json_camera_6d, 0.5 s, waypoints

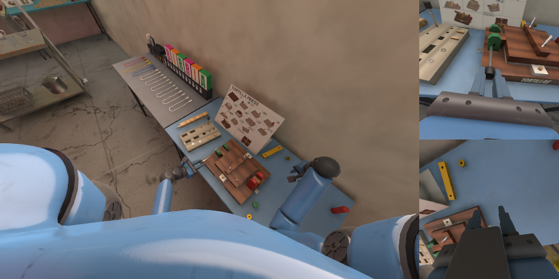R 432 178 688, 15 37 92, 50 78 -39, 42. L -57 146 854, 70 -21 68, 59 70 -39, 20. Base. Camera 870, 0 -54 -84
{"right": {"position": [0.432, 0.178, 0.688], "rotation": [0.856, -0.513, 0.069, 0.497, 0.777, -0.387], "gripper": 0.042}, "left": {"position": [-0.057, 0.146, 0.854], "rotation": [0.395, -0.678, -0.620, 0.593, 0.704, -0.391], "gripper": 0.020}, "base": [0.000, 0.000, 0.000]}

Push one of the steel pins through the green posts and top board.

{"right": {"position": [0.432, 0.177, 0.688], "rotation": [0.856, -0.513, 0.069, 0.497, 0.777, -0.387], "gripper": 0.042}, "left": {"position": [-0.038, 0.154, 0.863], "rotation": [0.328, -0.716, -0.616, 0.637, 0.649, -0.415], "gripper": 0.000}, "base": [0.000, 0.000, 0.000]}
